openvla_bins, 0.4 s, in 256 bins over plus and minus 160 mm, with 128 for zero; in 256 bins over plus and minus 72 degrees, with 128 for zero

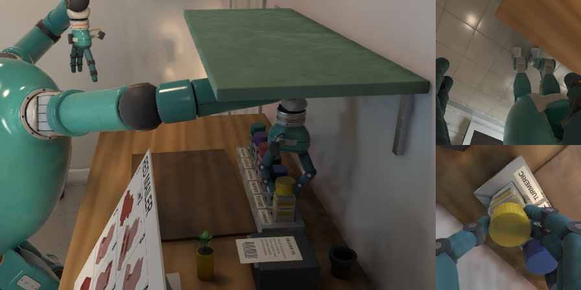R 147 88 1052, -1 91 41, -88 -20 43, 33, tips 0 -25 144, 12 24 146, -12 25 147. L -445 -243 1629, 0 92 40, 61 32 -73, 126, tips 0 75 145, 12 -74 147, -12 -74 147. Base. Camera 617, 0 -92 -40

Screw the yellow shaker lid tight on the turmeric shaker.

127 129 127 127 204 162 37 128 128 128 128 128 128 128 128 128 128 128 128 128 128 128 255 128 128 128 128 128 128 128 128 128 128 128 128
